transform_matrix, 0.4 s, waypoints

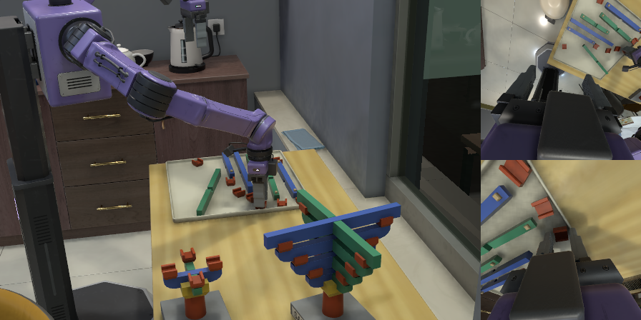R 438 -449 34, 0 0 -100, -59 -81 0, 35. L 421 -54 402, 0 0 -100, 0 -100 0, 94. Base. Camera -190 -1789 772, 36 85 -39, 91 -41 -4
right matrix: 0.806 -0.591 -0.002 0.438 -0.591 -0.806 0.000 -0.449 -0.002 0.001 -1.000 0.034; gripper: 0.035
left matrix: 1.000 0.002 0.001 0.421 0.002 -1.000 0.000 -0.054 0.001 0.000 -1.000 0.402; gripper: 0.094
base: 0.000 0.000 0.000

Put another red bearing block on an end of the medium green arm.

right matrix: 0.808 -0.588 -0.006 0.438 -0.588 -0.809 0.001 -0.449 -0.005 0.003 -1.000 0.030
left matrix: 1.000 0.002 0.001 0.421 0.002 -1.000 0.000 -0.053 0.001 0.000 -1.000 0.402
base: 0.000 0.000 -0.001
